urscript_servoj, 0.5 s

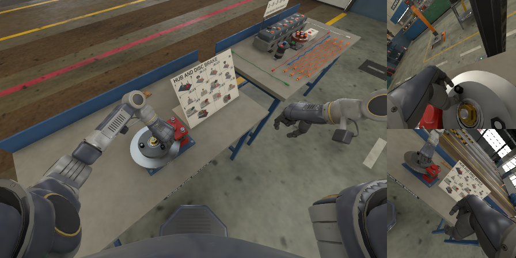R joints 96 86 -89 113 106 -60 -33, 382 -309 311, 0 0 -100, 71 71 0, 16, tips 15 25 124, 15 69 125, 6 44 74, -10 40 66, -22 39 59. L joints 41 46 -72 76 80 -95 -92, 420 129 134, 0 0 -100, 51 86 0, 13, tips 16 -27 124, 15 -66 126, 7 -44 74, -10 -40 66, -21 -39 60. Torso joints 728. Base. Head 0 57. Camera 103 0 756, 54 0 -84, 0 -100 0
servoj([1.6760, 1.5006, -1.5609, 1.9727, 1.8420, -1.0472, -0.5752]) # right
rq_move(211) # right
set_thumb([0.015, 0.025, 0.124]) # right
set_index([0.015, 0.069, 0.125]) # right
set_middle([0.006, 0.044, 0.074]) # right
set_ring([-0.010, 0.040, 0.066]) # right
set_little([-0.022, 0.039, 0.059]) # right
servoj([0.7158, 0.7946, -1.2511, 1.3205, 1.3889, -1.6556, -1.6113]) # left
rq_move(221) # left
set_thumb([0.016, -0.027, 0.124]) # left
set_index([0.015, -0.066, 0.126]) # left
set_middle([0.007, -0.044, 0.074]) # left
set_ring([-0.010, -0.040, 0.066]) # left
set_little([-0.021, -0.039, 0.060]) # left
set_torso([0.728])
set_base([0.000, 0.000, 0.0000])
set_head([0.0017, 0.9994])

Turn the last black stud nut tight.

servoj([1.6767, 1.4995, -1.5611, 1.9704, 1.8432, -1.0482, -0.5783]) # right
rq_move(212) # right
set_index([0.015, 0.068, 0.125]) # right
set_ring([-0.010, 0.040, 0.065]) # right
set_little([-0.021, 0.040, 0.059]) # right
servoj([0.8358, 0.7283, -1.2908, 1.4400, 1.3442, -1.6962, -1.6000]) # left
rq_move(224) # left
set_thumb([0.015, -0.028, 0.124]) # left
set_index([0.015, -0.065, 0.125]) # left
set_middle([0.007, -0.043, 0.073]) # left
set_ring([-0.010, -0.041, 0.066]) # left
set_base([0.000, 0.000, -0.0002])
